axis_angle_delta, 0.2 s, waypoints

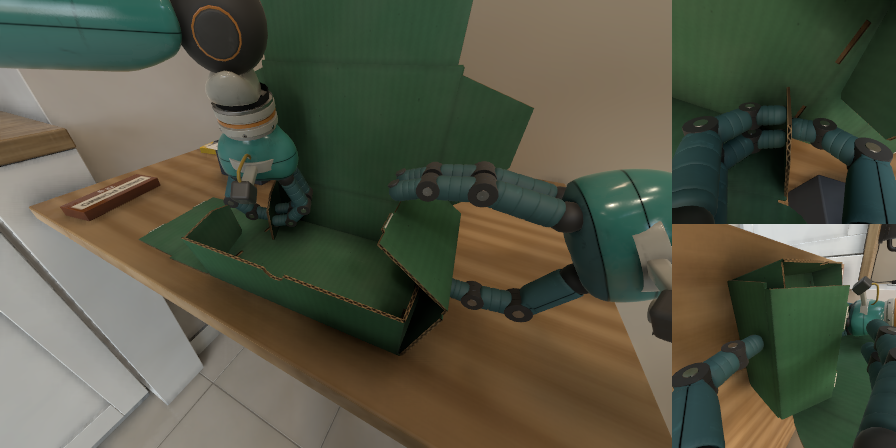R 377 -40 81, 19 83 -53, 12 52 85, 92, tips 0 -28 144, 12 81 142, -12 81 142. L 487 170 26, 24 4 -97, -17 99 -1, 0, tips 0 11 128, 12 -5 130, -12 -4 129. Base. Head 12 35. Camera 193 18 240, 80 17 -57, 21 -98 0

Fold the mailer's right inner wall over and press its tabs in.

right position: 0.3 0.8 0.2; rotation: 0.99 -0.15 -0.01 3.7; gripper: 9.0; thumb: 0.0 0.8 -0.3; index: 0.0 0.6 -0.2; middle: 0.0 0.6 -0.2
left position: -0.1 0.0 -0.6; rotation: 0.12 0.79 -0.60 0.6; gripper: 0.0; thumb: 0.0 -1.4 -0.8; index: 0.0 1.1 -0.8; middle: 0.0 1.0 -0.5
base: 0.0 0.0 0.0
